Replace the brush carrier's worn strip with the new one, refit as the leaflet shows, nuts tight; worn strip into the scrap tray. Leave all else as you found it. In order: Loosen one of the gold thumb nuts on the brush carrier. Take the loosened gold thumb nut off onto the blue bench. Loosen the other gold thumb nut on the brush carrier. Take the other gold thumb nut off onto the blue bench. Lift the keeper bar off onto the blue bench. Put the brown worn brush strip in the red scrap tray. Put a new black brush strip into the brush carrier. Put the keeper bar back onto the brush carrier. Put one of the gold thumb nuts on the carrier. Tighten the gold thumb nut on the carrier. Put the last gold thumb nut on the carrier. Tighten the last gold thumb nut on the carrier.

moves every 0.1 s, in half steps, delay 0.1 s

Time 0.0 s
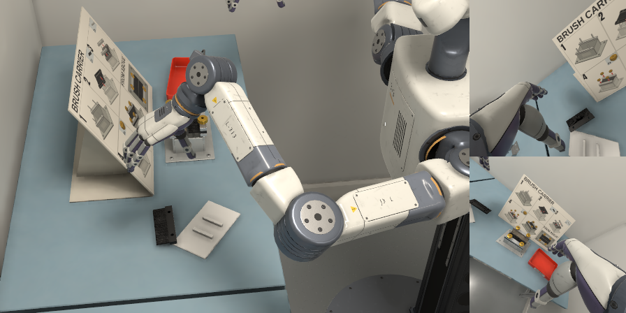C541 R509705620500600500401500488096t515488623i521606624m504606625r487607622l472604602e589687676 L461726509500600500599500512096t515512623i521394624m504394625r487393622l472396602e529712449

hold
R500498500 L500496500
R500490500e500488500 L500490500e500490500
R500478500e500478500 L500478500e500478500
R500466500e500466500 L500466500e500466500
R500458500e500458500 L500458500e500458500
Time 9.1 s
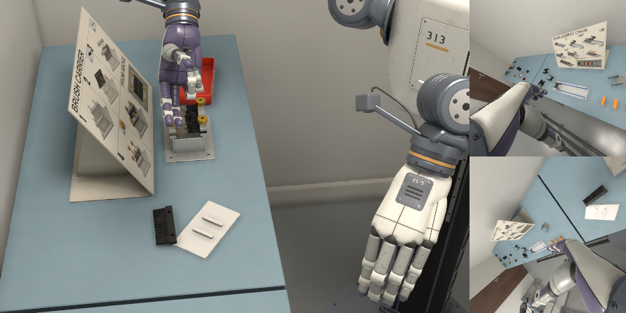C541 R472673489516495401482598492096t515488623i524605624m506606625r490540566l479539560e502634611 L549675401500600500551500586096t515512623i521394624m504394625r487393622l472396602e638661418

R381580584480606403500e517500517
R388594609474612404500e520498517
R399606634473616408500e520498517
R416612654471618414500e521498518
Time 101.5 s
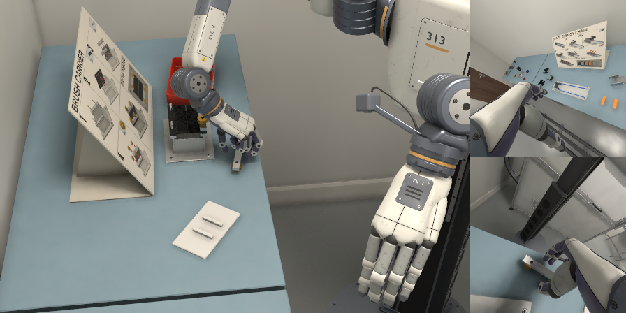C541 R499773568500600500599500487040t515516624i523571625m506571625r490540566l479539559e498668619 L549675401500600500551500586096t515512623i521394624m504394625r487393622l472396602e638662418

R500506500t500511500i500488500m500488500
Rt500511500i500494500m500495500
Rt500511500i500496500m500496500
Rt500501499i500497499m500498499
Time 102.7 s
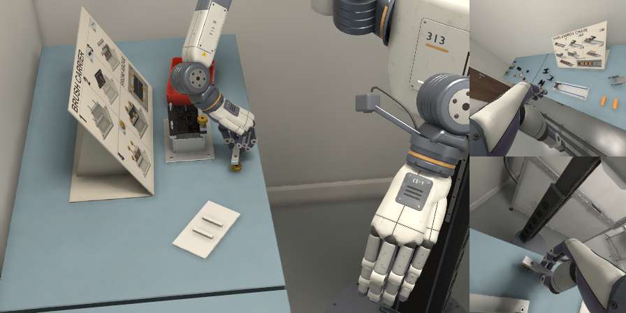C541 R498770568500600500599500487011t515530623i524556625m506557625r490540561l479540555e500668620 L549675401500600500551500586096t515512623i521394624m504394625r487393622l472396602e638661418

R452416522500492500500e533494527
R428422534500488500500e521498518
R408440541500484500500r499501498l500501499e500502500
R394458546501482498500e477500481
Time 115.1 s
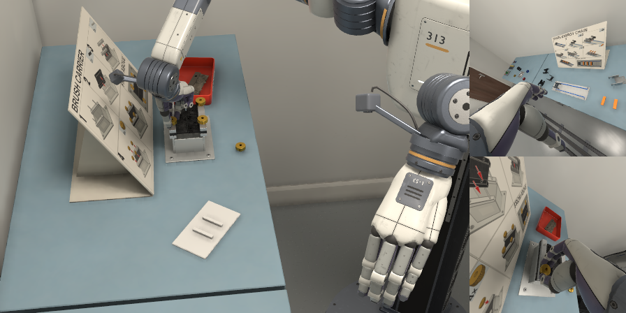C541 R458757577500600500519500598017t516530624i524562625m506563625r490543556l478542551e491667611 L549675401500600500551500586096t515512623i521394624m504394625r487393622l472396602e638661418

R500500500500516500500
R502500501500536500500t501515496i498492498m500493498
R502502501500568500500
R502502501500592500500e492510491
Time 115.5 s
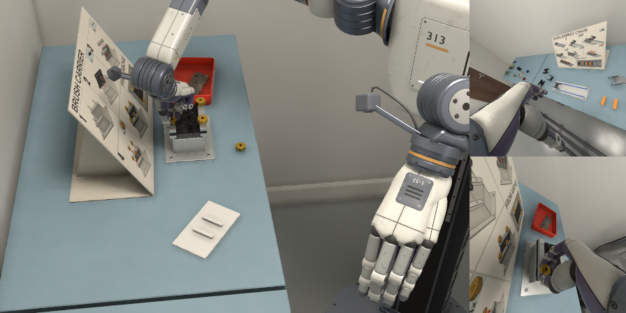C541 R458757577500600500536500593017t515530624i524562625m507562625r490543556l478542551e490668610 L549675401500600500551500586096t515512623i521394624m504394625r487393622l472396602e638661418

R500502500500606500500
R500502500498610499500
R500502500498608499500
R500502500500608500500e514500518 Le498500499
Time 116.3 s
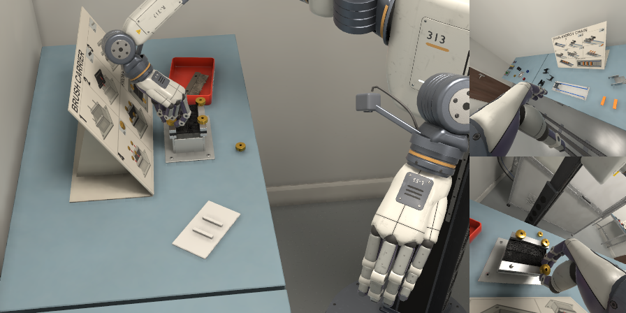C541 R459757577500600501594501467017t515530624i523562626m507563626r490543556l478542551e493668613 L549675401500600500551500586096t515512623i521394624m504394625r487393622l472396602e637662417

R500502500498610499500
R500502500500608500500
R500502500500608500500t503515496m499493497e573480556
R500502500499610502500
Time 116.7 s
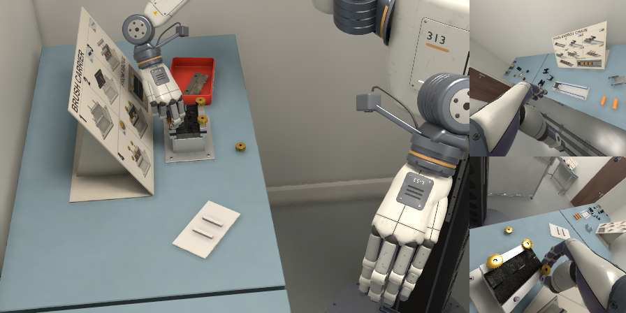C541 R459757577501600501552500414017t515530624i523561625m507563626r490543556l478542551e504666624 L549675401500600500551500586096t515512623i521394624m504394625r487393622l472396602e637662418

R500502500499610502500
R499502502499608502500e551452525
R497502500500606500500
R500502500502604501500
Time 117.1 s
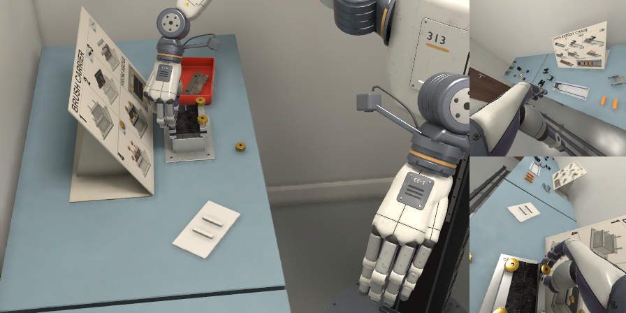C541 R459757577501600500466500406017t515530624i523562626m506562625r490543556l478542551e516659632 L549675401500600500551500586096t515512623i521394624m504394625r487393622l472396602e637662418

R498500499500600503500
R498502499499598502500
R497502498499600502500
R497502500500602500500e443474438
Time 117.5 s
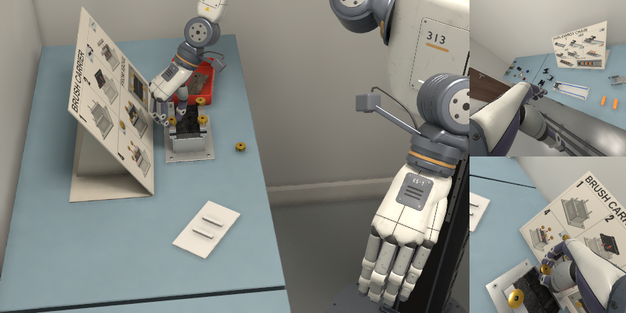C541 R459757577500600499417500445017t515530624i523562626m506562625r490543556l478542551e511642624 L549675401500600500551500586096t515512623i521394624m504394625r487393622l472396602e637662417

R497502500503606500500t502515495
R497502500503610500500
R499502502503610500500
R499502502500608500500m500494498
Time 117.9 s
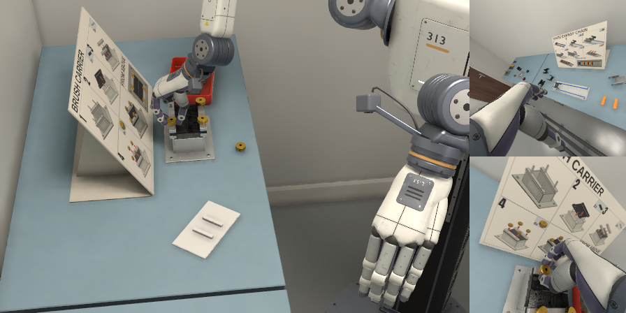C541 R458757577500600500404500527017t516530624i523562626m506562625r490543556l478542551e501639614 L549675401500600500551500586096t515512623i521394624m504394625r487393622l472396602e637662418

R500502500501592498500t501507498i500497499m500497499
R500502500501562498500t500499500i500501500m500501500
R500502500501524498500t500497500i500502500m500502500
R500500500500488500500t500495500i499504500m500504500
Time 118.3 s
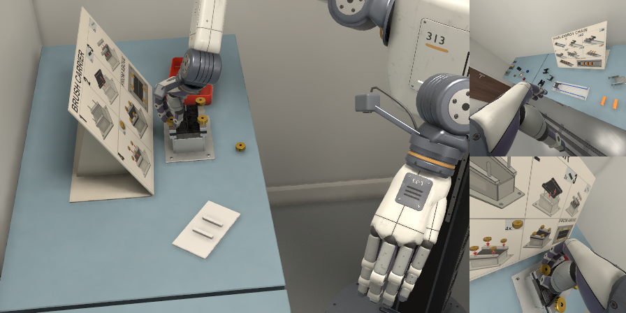C541 R459758577500600500434500575019t516529624i524563626m506563625r490543556l478542551e495648611 L549675401500600500551500586096t515512623i521394624m504394625r487393622l472396602e637662418

R500498500500450500500t500494500i500507500m500507500r500499502l500499502
R500498500500418500500t500496500r500499504l500499503
R497498500499398502500t499499500r500497505l501498506
R498498499499390502500i500501500m500501500r500499506l500500504
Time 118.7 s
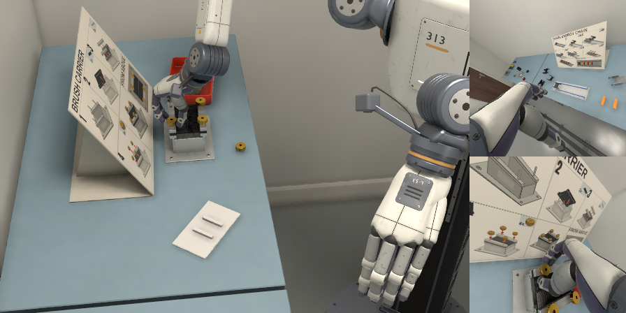C541 R458757577500600500409500542031t516523624i523570626m506570625r490541559l478541553e497644612 L549675401500600500551500586096t515512623i521394624m504394625r487393622l472396602e637662418

R500498497500388500500l500499502
R501498498500390500500r500501503l500500502
R502500501498392499500r500500502
R500500503498396499500r500500502
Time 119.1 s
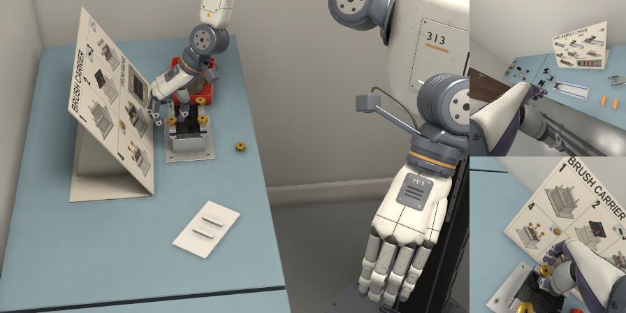C541 R458757577500600500403500474031t515524624i523570626m506570625r490541563l478540556e505637617 L549675401500600500551500586096t515512623i521394624m504394625r487393622l472396602e637662418

R501502506500396500500l500500502e563580576
R502502504500394500500r500500501
R500500500498392499500
R498500499500390500500l501499501
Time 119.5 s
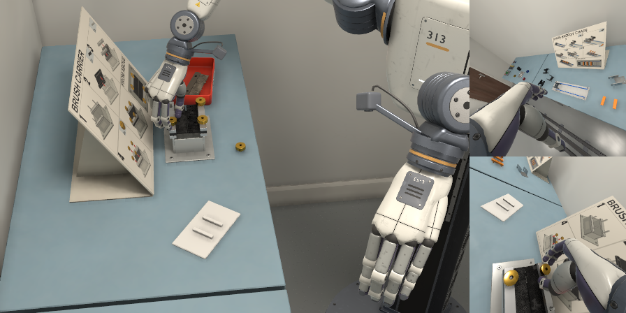C541 R459757577500600500456500410031t515524624i523570626m506570625r490540566l478540559e516651630 L549675401500600500551500586096t515512623i521394624m504394625r487393622l472396602e637662417

R497500498500390500500
R498500499500392500500e441544466
R498498499498390499500
R498498499498390499500
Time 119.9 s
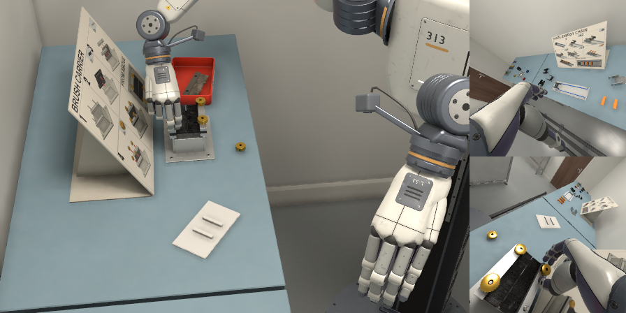C541 R459758577500600500532500405031t515524624i523570626m506570625r490540566l479539560e509662628 L549676401500600500551500586096t515512623i521394624m504394625r487393622l472396602e637662418

R498498499501390498500
R498500499503390500500e440518443
R498500496501390498500
R497500498500390500500
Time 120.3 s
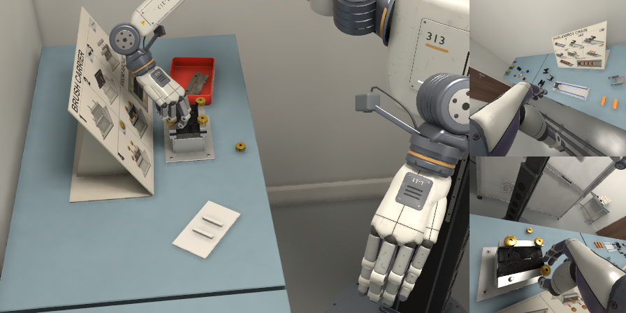C541 R459757577500600500585500447031t515524624i523570626m506570625r490540566l479539560e496666617 L549675401500600500551500586096t515512623i521394624m504394625r487393622l472396602e637662418

R500500500500390500500
R500500500502392501500
R500500497503392500500
R500500497503390500500
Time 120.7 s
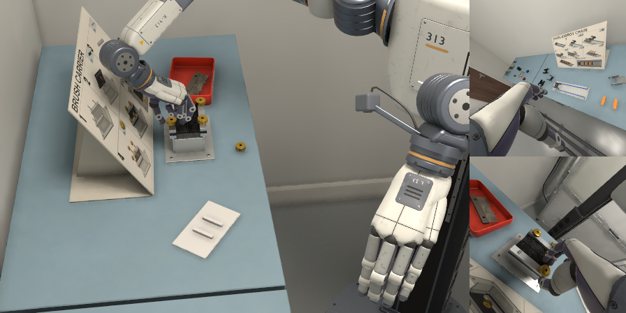C541 R459757578500600499595501532031t515524624i523570626m506570625r490540566l479539560e490668610 L549675401500600500551500586096t515512623i521394624m504394625r487393622l472396602e637662418

R500502497500390500500t500509500i500494499m500495500e498504499
R498500499500392500500
R500500500502404501500t500504500i500494500m500495500
R500500500502432501500t500498500i500496500m500495500
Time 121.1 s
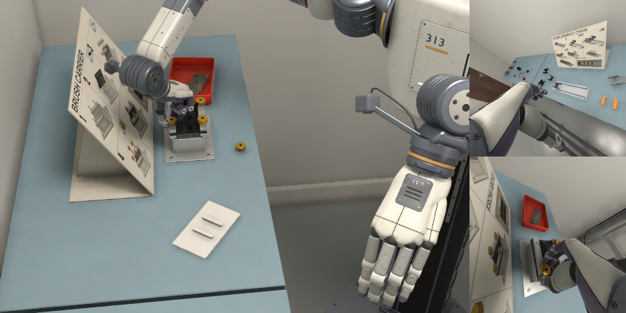C541 R458757577500600499552500586023t515528624i523566625m506567625r490540566l479539560e489668609 L549676401500600500551500586096t515512623i521394624m504394625r487393622l472396602e637662418

R500500500500460500500i500496500m500495500
R500500500500482500500t500505499i500500499m500499499
Rt501511497i500498499m500498498r500500498l500500498
Rt501513497i499497499m500497498r500500497
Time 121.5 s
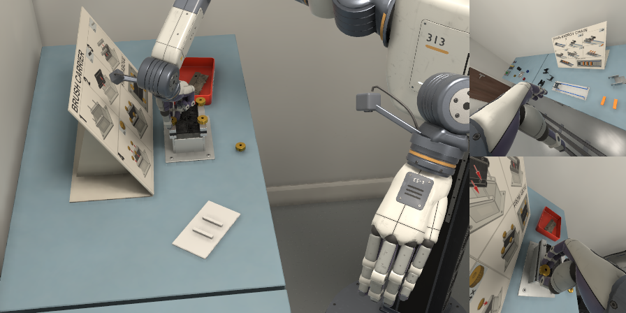C541 R458757577500600500519500598021t515527625i524562625m506562625r490540566l479539560e491667610 L549675401500600500551500586096t515512623i521394624m504394625r487393622l472396602e637662418

Ri499496499l501500497
R502500501500508500500t500509498i499495499r500500497l501501497
R502498501500524500500t500509498m500495498r500500497
R502498501500548500500l500500498
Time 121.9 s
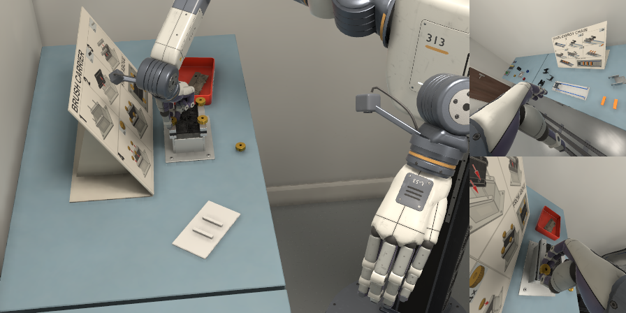C541 R459757577500600500523500597018t515530624i523563625m506563625r490540562l479539556e491667610 L549675401500600500551500586096t515512623i521394624m504394625r487393622l472396602e637662418

R502500501500578500500r500500497l500500498
R502500501500600500500
R500500500500608500500t502511497m500497499r500501497l500501498
R500500500500608500500t502513497m500496499l500501498e504506505 Le501500498
